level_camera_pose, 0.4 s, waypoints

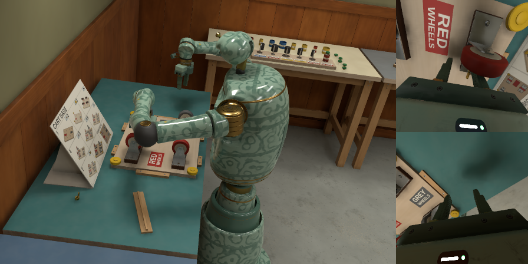R 24 916 2028, -1 100 0, 49 1 87, 52. L -129 1003 1586, 2 100 1, -100 2 6, 44. Base. Camera 1073, 6 50 86, 99 -12 0
R506729757499600500549501587052 L468751647502600501400502506044 B500500500

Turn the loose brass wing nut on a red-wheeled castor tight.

R506729757500600500549500587052 L464751654501600500400501504045 B501500499
